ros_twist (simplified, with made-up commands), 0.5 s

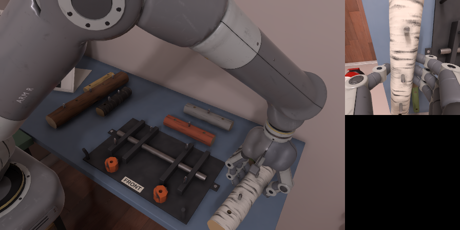R 456 -433 90, 1 4 -100, 16 99 4, 50, tips 0 -38 175, 30 35 178, 0 35 178, -30 35 178. Base. Camera -12 -451 640, 67 39 -64, 53 -85 3

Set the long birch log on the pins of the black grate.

twist: {linear: {x: -0.052, y: 0.252, z: 0.038}, angular: {x: 0.00, y: 0.00, z: -1.22}}
gripper: {position: 0.035}
thumb: {thumb_x: 0.000, thumb_y: 0.000, thumb_z: 0.000}
index: {index_x: 0.000, index_y: 0.000, index_z: 0.000}
middle: {middle_x: 0.000, middle_y: 0.000, middle_z: 0.000}
ring: {ring_x: 0.000, ring_y: 0.000, ring_z: 0.000}
cmd_vel: {linear: {x: 0.000, y: 0.000}, angular: {z: 0.000}}
